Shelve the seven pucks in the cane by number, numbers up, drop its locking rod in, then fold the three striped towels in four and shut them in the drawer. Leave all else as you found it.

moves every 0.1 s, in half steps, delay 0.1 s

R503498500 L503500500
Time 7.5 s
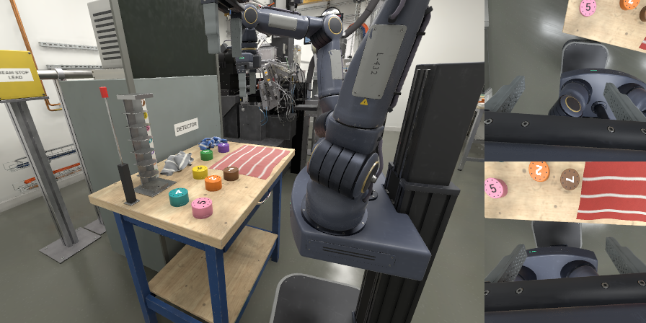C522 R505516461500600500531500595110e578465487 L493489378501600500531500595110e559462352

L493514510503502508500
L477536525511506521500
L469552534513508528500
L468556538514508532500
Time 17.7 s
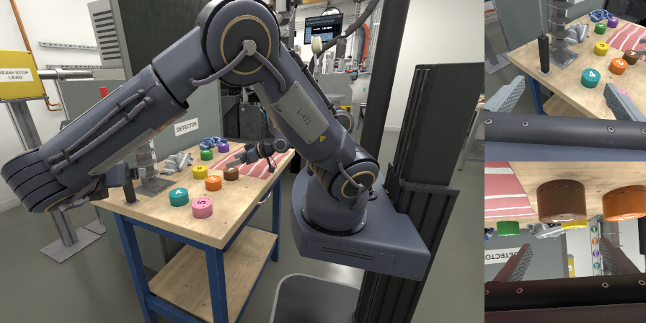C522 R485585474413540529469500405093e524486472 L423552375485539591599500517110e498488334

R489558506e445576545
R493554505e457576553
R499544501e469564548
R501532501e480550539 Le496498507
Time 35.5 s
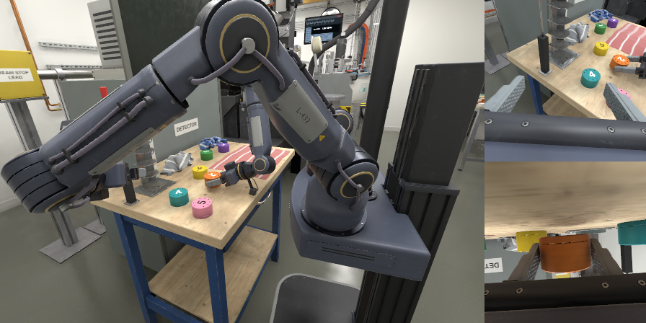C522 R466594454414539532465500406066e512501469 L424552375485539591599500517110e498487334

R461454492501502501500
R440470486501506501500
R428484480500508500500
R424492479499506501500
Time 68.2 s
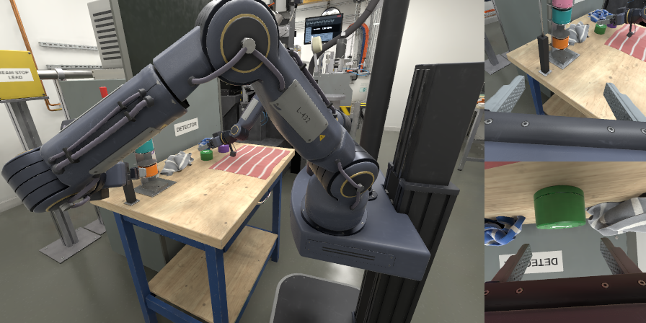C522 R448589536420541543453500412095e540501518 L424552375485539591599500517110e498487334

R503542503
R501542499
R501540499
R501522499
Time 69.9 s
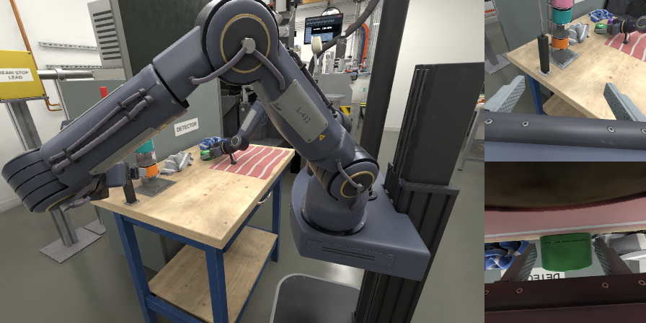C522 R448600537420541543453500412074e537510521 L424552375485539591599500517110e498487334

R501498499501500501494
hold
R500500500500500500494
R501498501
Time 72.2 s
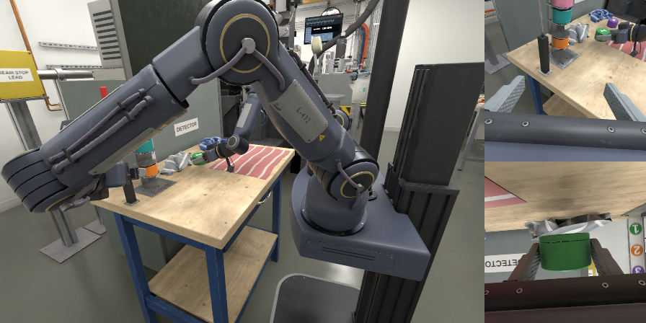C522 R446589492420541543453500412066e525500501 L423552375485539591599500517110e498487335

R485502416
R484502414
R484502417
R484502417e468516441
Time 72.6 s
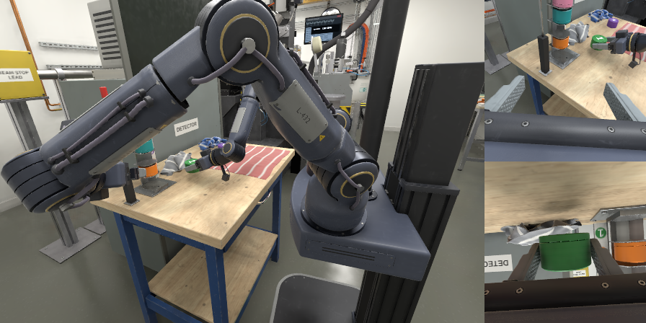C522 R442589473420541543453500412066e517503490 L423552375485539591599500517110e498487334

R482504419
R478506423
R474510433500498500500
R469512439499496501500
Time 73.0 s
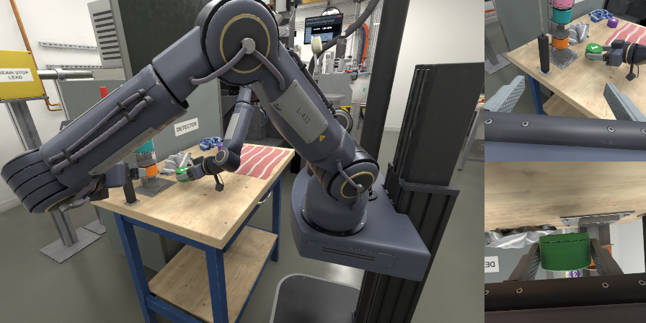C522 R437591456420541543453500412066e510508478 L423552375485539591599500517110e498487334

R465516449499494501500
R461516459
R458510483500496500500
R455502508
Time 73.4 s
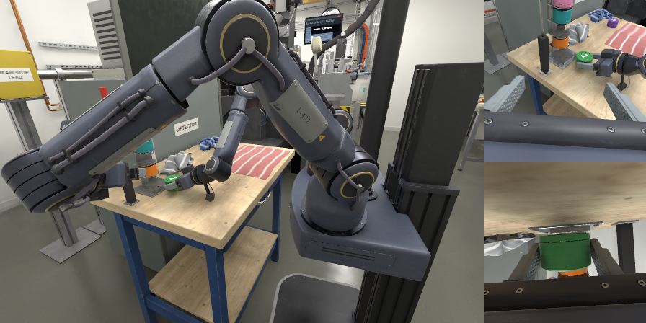C522 R429595446418541541455500411066e506515470 L423552375485539591599500517110e498487335

R454500520
R454500523
R460498523
R467496521
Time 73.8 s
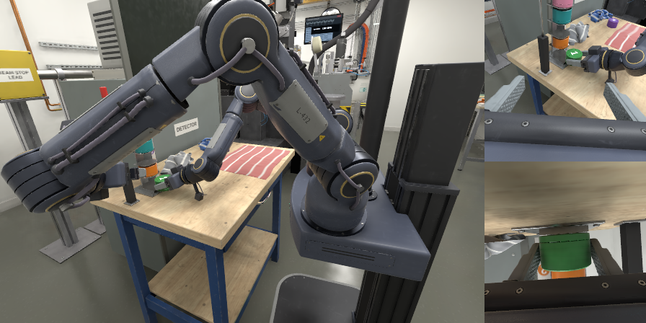C522 R417595450418541540456500410066e504519471 L423552375485539591599500517110e498487335

R470496518
R468498517
R467498518
R468496520
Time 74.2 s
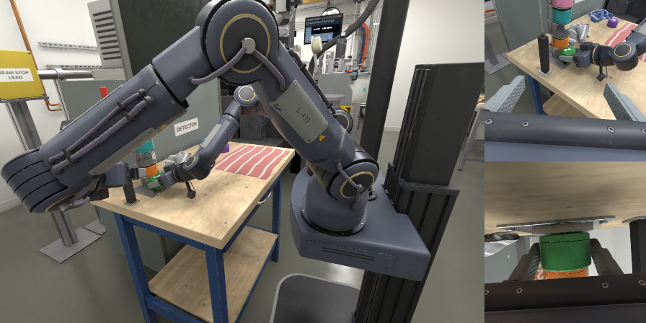C522 R409595454418541540456500410066e503522471 L423552375485539591599500517110e498487334

R471498517
R475500515
R482500511
R489502506
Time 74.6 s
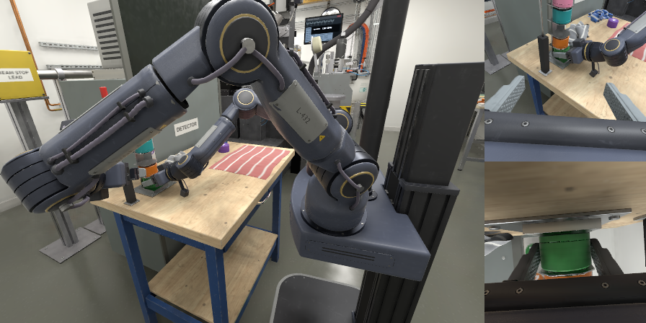C522 R404596457418541540456500410066e503524471 L423552375485539591599500517110e498487334

R496500504
hold
hold
R501500501500502500516
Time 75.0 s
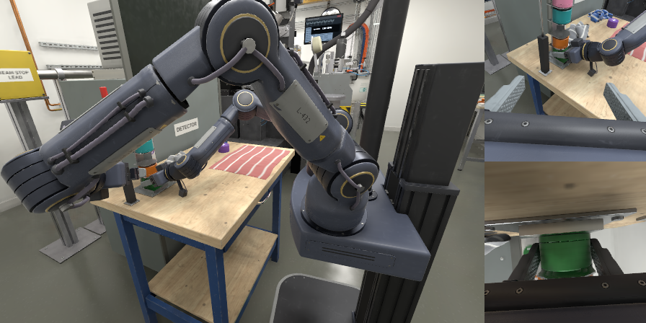C522 R402596457418541540456500410066e502526471 L424552375485539591599500517110e498487334

hold
hold
hold
hold
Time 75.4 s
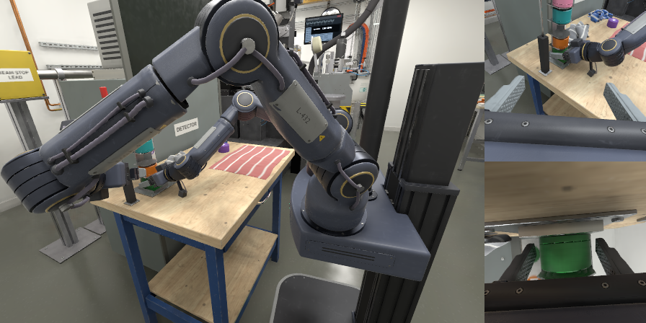C522 R402596457418541541455500410082e502526471 L423552375485539591599500517110e498487335

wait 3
R528496490
R554496476
R562498470
R562500470
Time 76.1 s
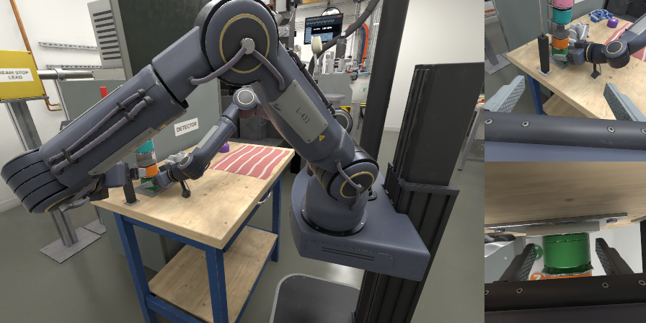C522 R408596455418541541456500410082e503523471 L423552375485539591599500517110e498487334

R566498476
R567494486
R563486514e515464516
R558480543e521458533
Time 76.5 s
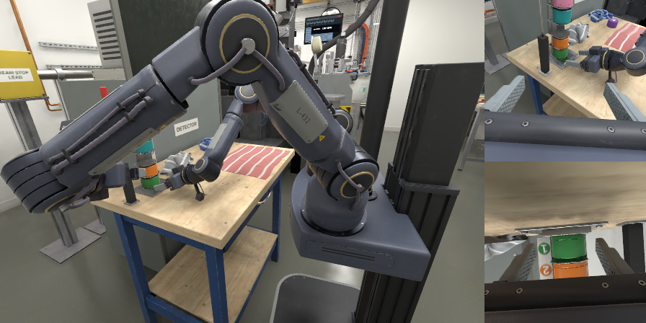C522 R422596450418541540456500410082e505518471 L423552375485539591599500517110e498487334

R551476563e527458547
R547474573
R544474576
R543474577
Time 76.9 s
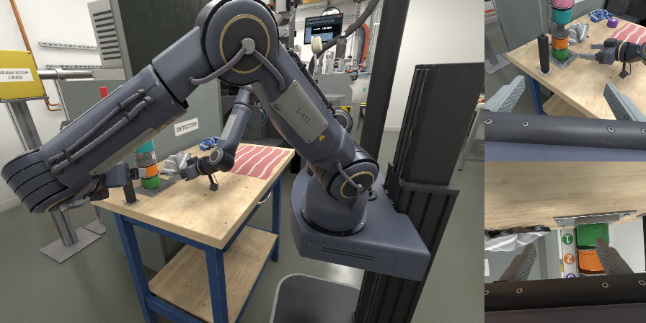C522 R433591461418541540456500410082e510508481 L423552375485539591599500517110e498487335

R542476579
R540478580
R538482583
R535488583500502500505
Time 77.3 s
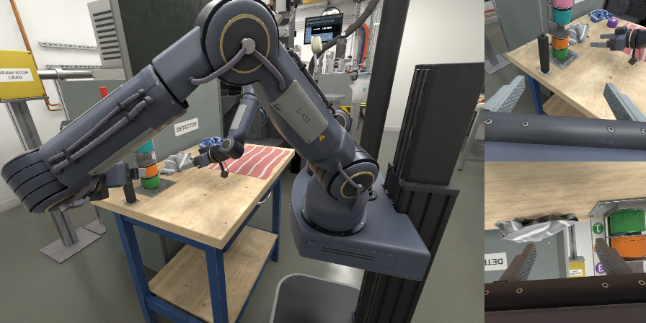C522 R443585480418541541456500410082e523499496 L423552375485539591599500517110e498487334

R530492582500504500500
R528494585500504500503
R528496588
R529498587500502500500e540488534
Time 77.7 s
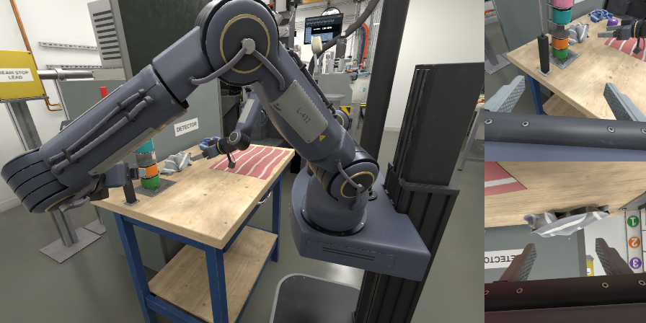C522 R449584499419541542454500411087e532496505 L423552375485539591599500517110e498487334

R528498588500504500500
R525496585
R526498587500504500500
R526498587
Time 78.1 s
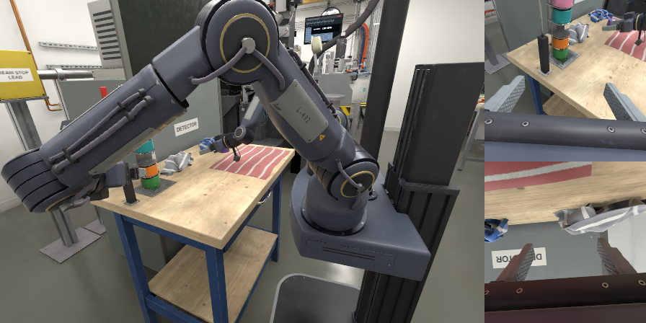C522 R454584515420541544452500412087e539494510 L423552375485539591599500517110e498487334

R526496587500504500503
R528496588500504500504
R528498588
R526498584500502500500e532504521
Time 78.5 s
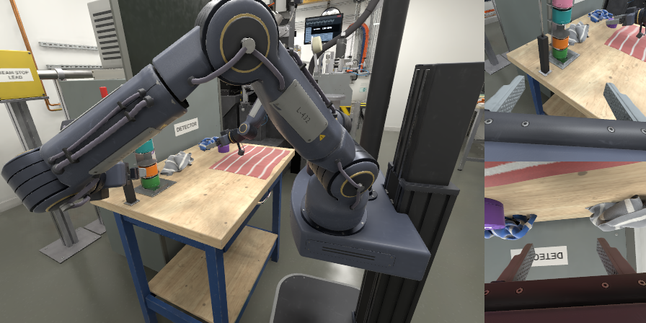C522 R459583534421541546450500414089e548494517 L424552375485539591599500517110e498487334

R526496584501504501500e531506520
R528498585501504501503e538514530
R526504581e546526539
R525508577500502500500e543530539
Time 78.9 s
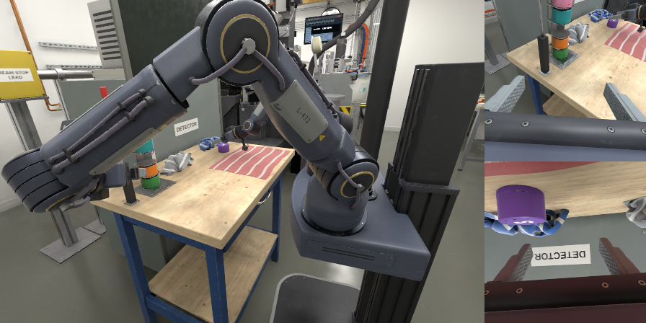C522 R465583553422541548448501415092e556496523 L424552375485539591599500517110e498487334

R518524554500502500500
R511538532e510544531
R506546514e507550531
R504542504e501546525
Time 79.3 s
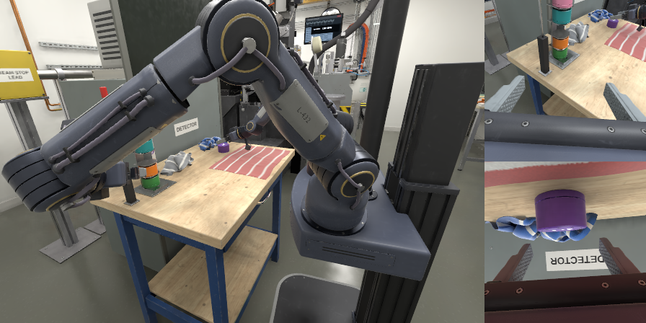C522 R468590566423541549447500415092e563506532 L424552375485539591599500517110e498487334

R503542500
R501540499
R501524499
hold
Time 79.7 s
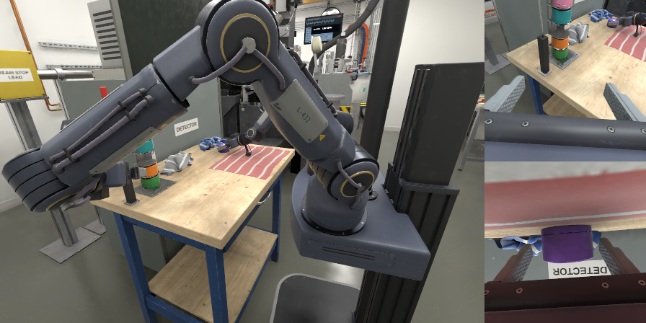C522 R469598566423541549447500415092e562512535 L424552375485539591599500517110e498487334

R501498499
hold
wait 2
R500498500
R499498499500500500494
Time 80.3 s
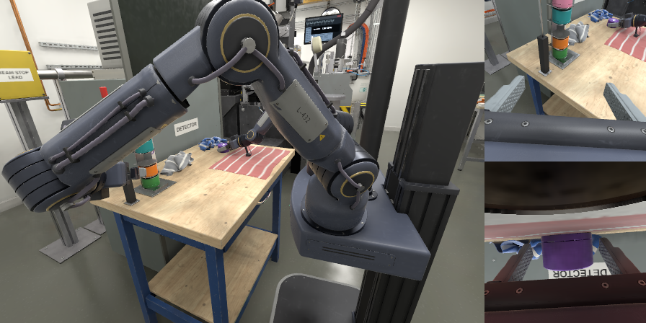C522 R468599566423541549447500415092e562513535 L424552375485539591599500517110e498487334

hold
hold
hold
R501498499500500500494
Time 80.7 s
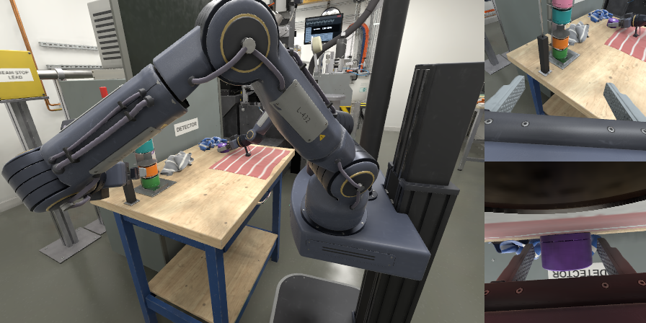C522 R468599566423541549447501415086e561513535 L424552375485539591599500517110e498487334

hold
R501498499500500500494
hold
R500498500500500500494
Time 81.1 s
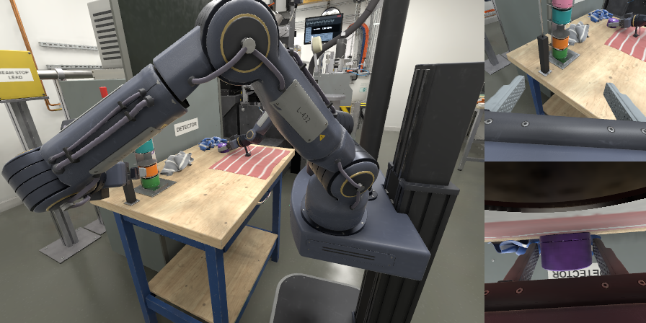C522 R468599566423541549447501415074e561513535 L424552375485539591599500517110e498487334

hold
R503498500499500501494
hold
hold
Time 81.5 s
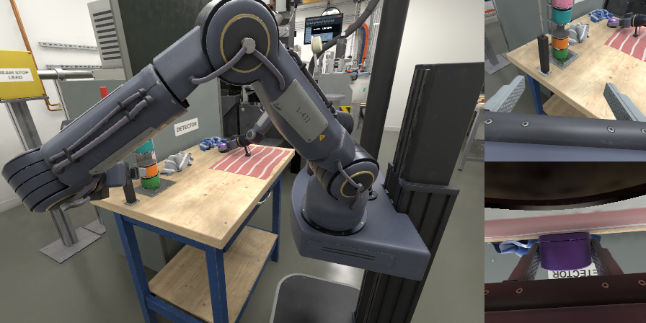C522 R468599566423541548447500415066e561513535 L424552375485539591599500517110e498487334

R501500499
R501500499500500500494
hold
R501500499500500500500
R501494499
R504472496
R507444490
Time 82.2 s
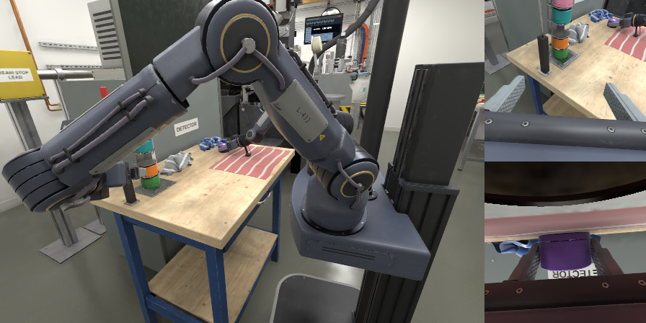C522 R468597566423541548447500415066e562511534 L423552376485539591599500517110e498487334

R506432481
R502434474
R494444456
R486456438
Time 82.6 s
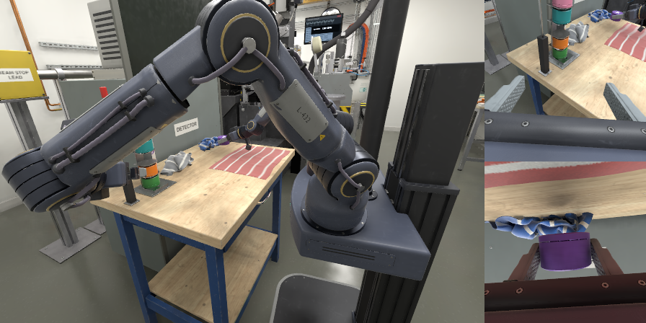C522 R468584559423541548447500415066e564499528 L424552376485539591599500517110e498487334

R481474426500498500500e473470470
R477484419e463480472
R475488415501498501500e461488475
R475490415e461490475
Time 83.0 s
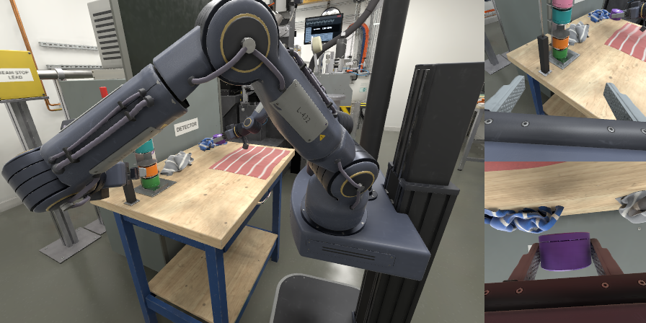C522 R463580542422541547448500414066e557494522 L424552375485539591599500517110e498487334

R478490417500498500500
R475490415500496500500
R474490413
R475490412500498500500
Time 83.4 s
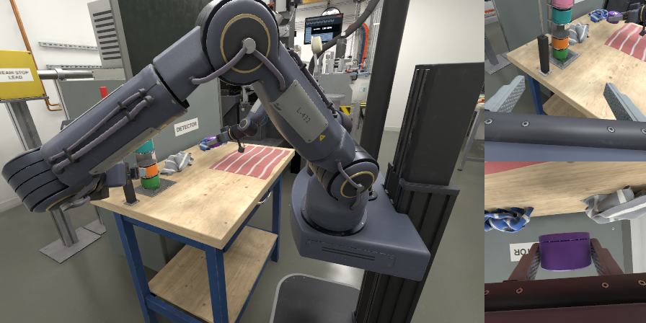C522 R458578526421541546450501414066e551493518 L424552375485539591599500517110e498487335

R477490416500498500500
R477488416499496501500
R475490415
R477490416500498500500
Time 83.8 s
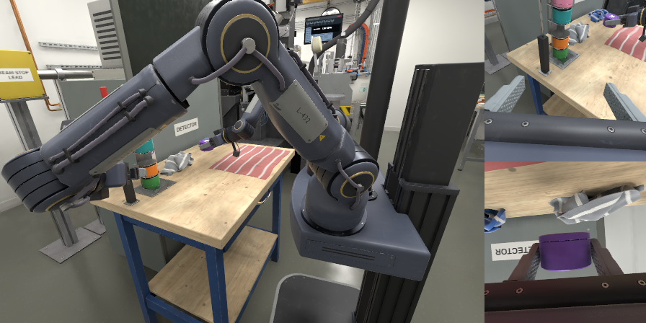C522 R452576505420541544451500413066e540493510 L424552375485539591599500517110e498487335

R475490415
R475488415501498501500
R477490416
R477490416499498501500
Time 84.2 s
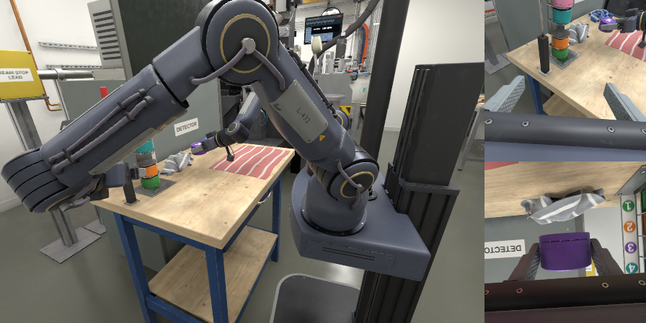C522 R446574486420540544452501412066e530495502 L423552375485539591599500517110e498487334

R475488415500496500500
R477488416500496500500
R476488413
R477490419500498500500
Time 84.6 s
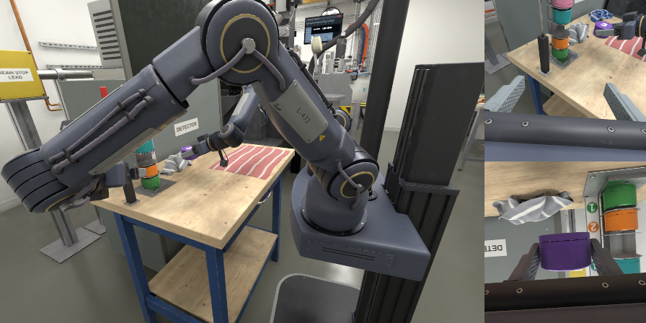C522 R441573470419541542454500411066e524496494 L423552375485539591599500517110e498487334

R475490418
R473490420499496501500
R463492434
R456494454
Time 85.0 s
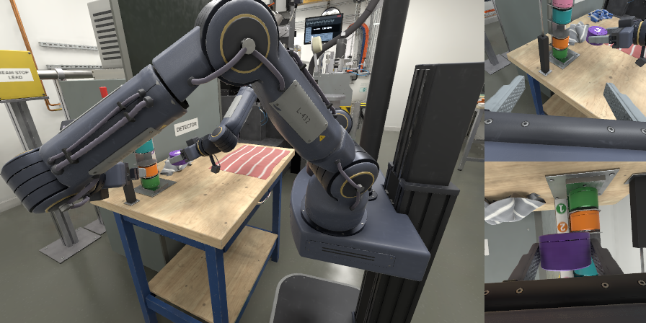C522 R435571452418541541456500410066e516500483 L423552375485539591599500517110e498487334

R448496474
R447496492
R452496511
R458498519
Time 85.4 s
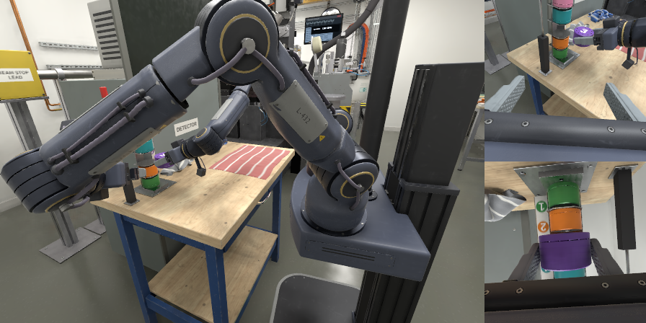C522 R423571447418541540456500410066e512504477 L423552375485539591599500517110e498487335

R463498523
R467498521
R467496521
R467498518
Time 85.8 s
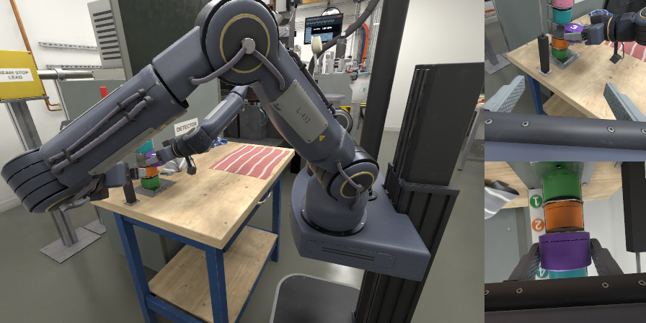C522 R413571452418541540456500410066e510508477 L423552375485539591599500517110e498487334

R468498517
R470498518
R471498517
R474498517
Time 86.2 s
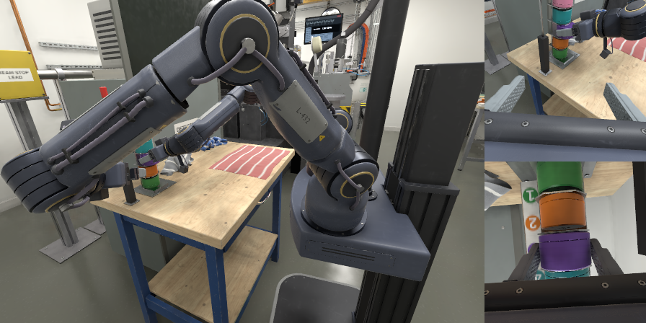C522 R406571455418541540456500410066e508511477 L423552375485539591599500517110e498487334

R479500514
R489502509
R496502504
hold
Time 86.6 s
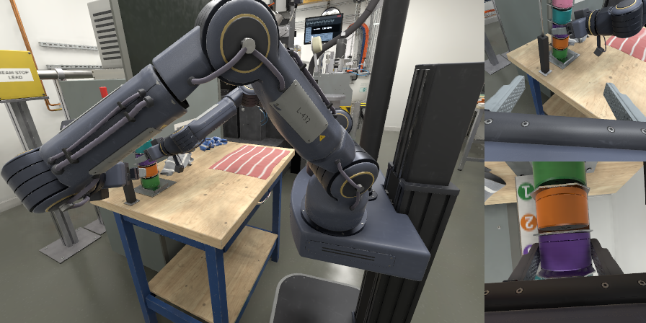C522 R402571457418541540456500410066e507514477 L424552375485539591599500517110e498487334

hold
R500500503500502500516
hold
hold
hold
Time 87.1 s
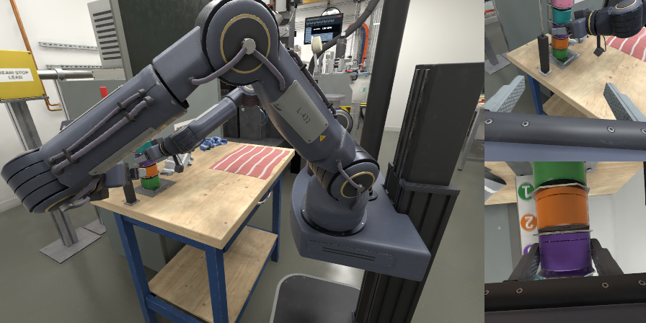C522 R402571457418541541456500410066e507514477 L424552375485539591599500517110e498487334

hold
hold
hold
hold
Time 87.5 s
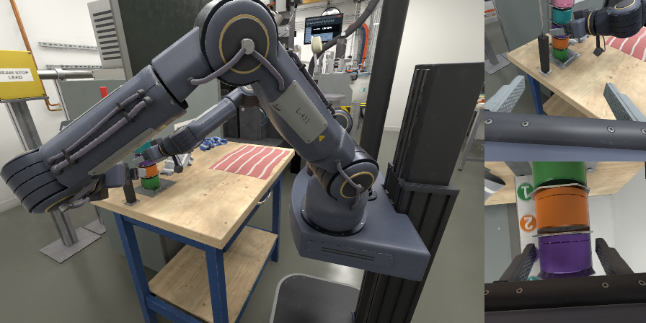C522 R402572458418541541455500410082e507514476 L423552375485539591599500517110e498487335

hold
hold
R503498503
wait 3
R529498489 L502492518494488497495
